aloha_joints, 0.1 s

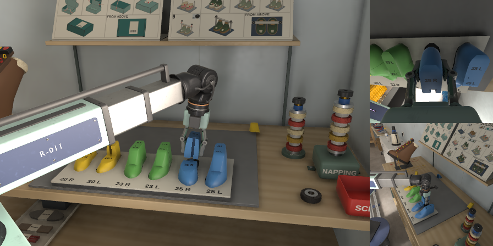R joints 0 96 94 94 6 -100 -35, 679 23 80, -7 11 -99, 58 -80 -13, 44. Torso joints 531. Base. Camera 38 -641 532, 63 68 -37, 73 -68 -2
[0.001, 1.670, 0.094, 0.094, 0.107, -1.743, -0.613, 0.45, 0.531, 0.000, 0.000, 0.000]

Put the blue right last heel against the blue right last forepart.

[0.001, 1.667, 0.094, 0.094, 0.107, -1.740, -0.605, 0.34, 0.531, 0.000, 0.000, 0.000]
